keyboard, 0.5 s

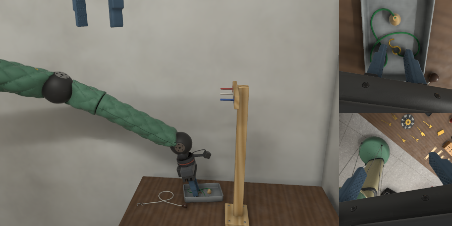R -128 6 576, 0 100 0, 67 0 -74, 110. L 86 670 1083, 27 96 -5, -16 0 -99, 31. Camera 693, -1 30 95, 100 3 0

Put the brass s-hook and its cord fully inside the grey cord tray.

L> a20 r73 w3 z13
